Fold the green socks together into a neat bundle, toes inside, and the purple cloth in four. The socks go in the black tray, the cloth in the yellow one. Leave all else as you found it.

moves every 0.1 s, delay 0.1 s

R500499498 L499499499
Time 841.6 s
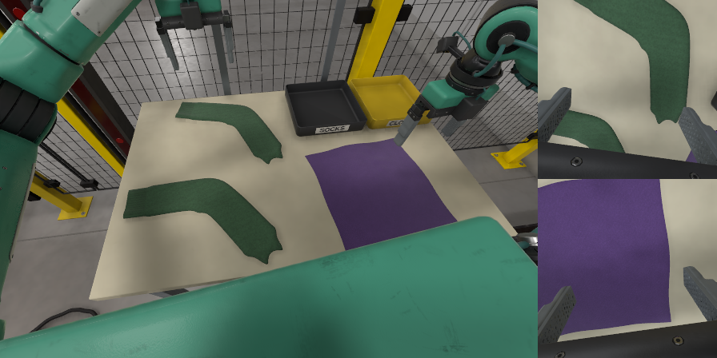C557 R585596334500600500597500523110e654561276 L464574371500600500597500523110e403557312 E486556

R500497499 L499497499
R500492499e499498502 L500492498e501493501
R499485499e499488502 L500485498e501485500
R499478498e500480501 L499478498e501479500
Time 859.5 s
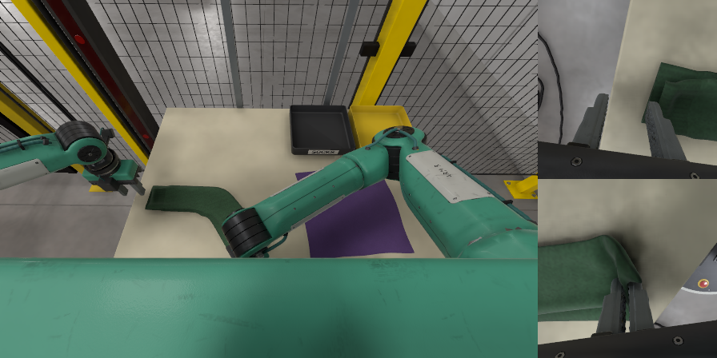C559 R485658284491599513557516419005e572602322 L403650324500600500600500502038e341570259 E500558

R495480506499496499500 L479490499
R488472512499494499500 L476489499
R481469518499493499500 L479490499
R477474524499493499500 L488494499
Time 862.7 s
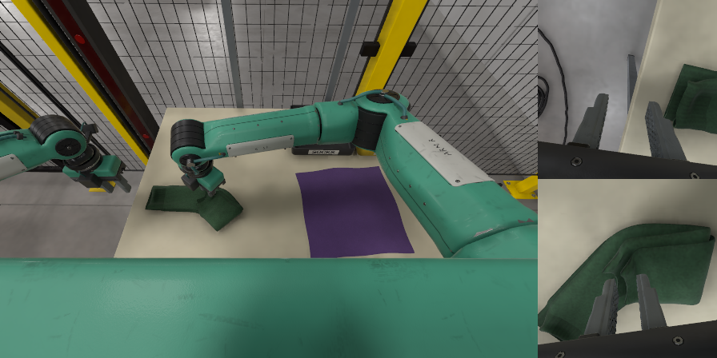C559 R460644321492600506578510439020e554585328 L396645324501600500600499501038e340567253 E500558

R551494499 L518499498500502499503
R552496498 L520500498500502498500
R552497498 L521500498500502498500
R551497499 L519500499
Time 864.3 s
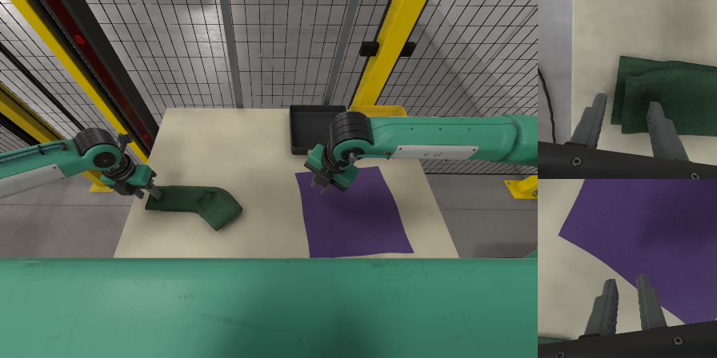C559 R534639320492600506578510439020e629576304 L413654323507600500600493494041e343574263 E500558

hold
L501499499
L502502500
L502505500
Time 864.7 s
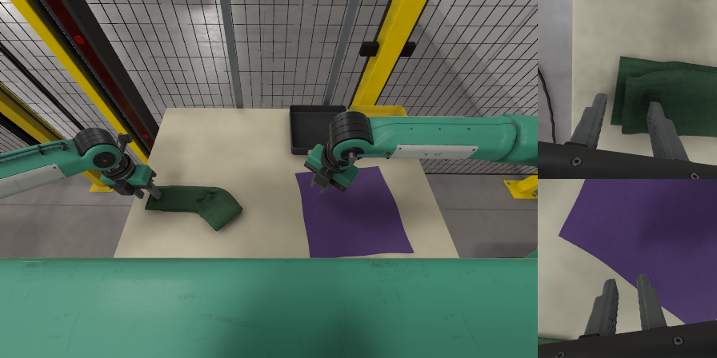C559 R533639320492600506578510439020e629576304 L413654323507600500600493494041e343574263 E500558

L501508500500500501500
L501509499
L501506499
L501503499
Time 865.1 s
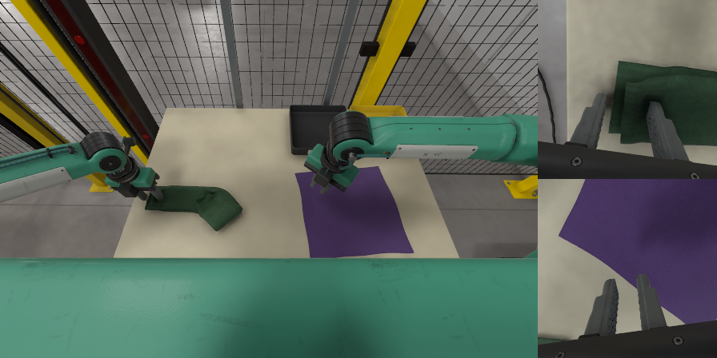C559 R533639320492600506578510439020e629576304 L413657324506600500600494494041e343576264 E500558

L501502499
hold
hold
L501501499500500500490
L501501499500500499500
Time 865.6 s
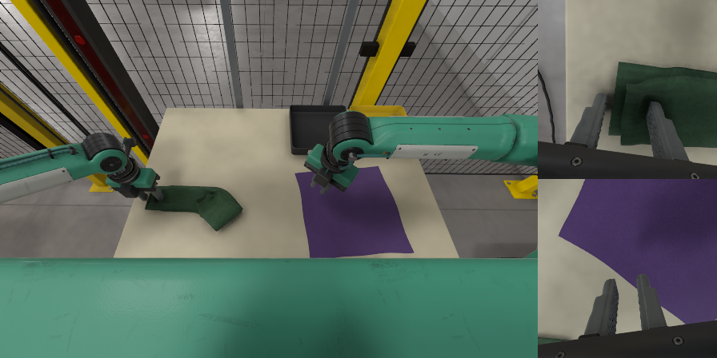C559 R533639320492600506578510439020e629576304 L413658324506600500600494494041e343576264 E500558

L500502499500500498489
L499501499500500497500
L499502499499500497490
hold
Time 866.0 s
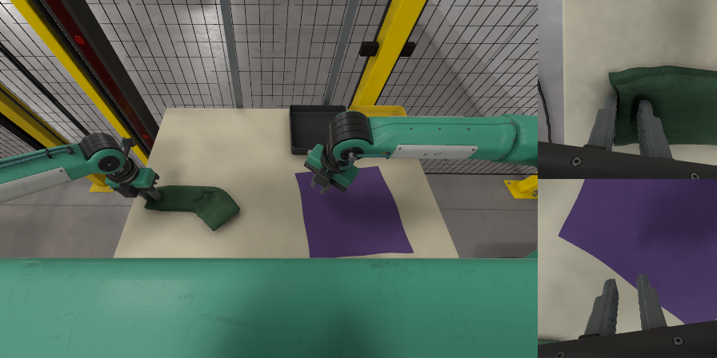C559 R533639320492600506578510439020e629576304 L413658324509600500599491494021e343576263 E500558

L499502499500500498494
L499502499500499497494
L500502498500499497500
hold
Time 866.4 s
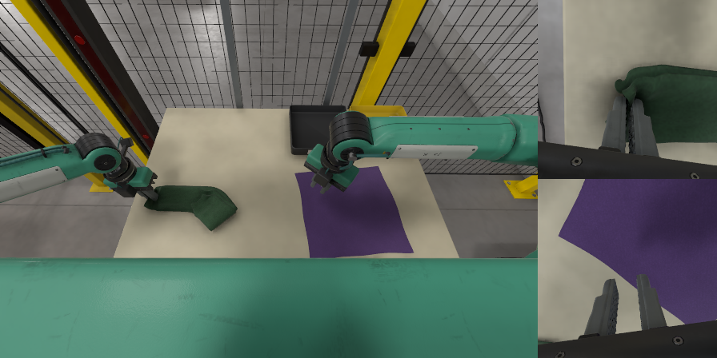C559 R533639320492600506578510439020e629576304 L413658324513599499599487494004e342575262 E500558

hold
L500502499
hold
hold
L506488498500503501500
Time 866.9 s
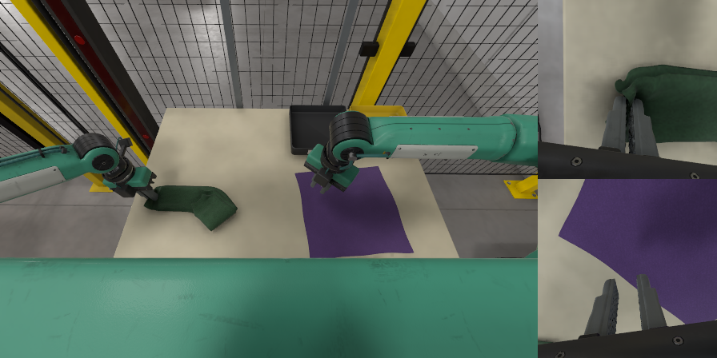C559 R533639320492600506578510439020e629576304 L413658324515599500599485495004e342575261 E500558

L513476496500506501500
L524468494500508501500
R501499498 L534468491500509501500
L542472490500509501500
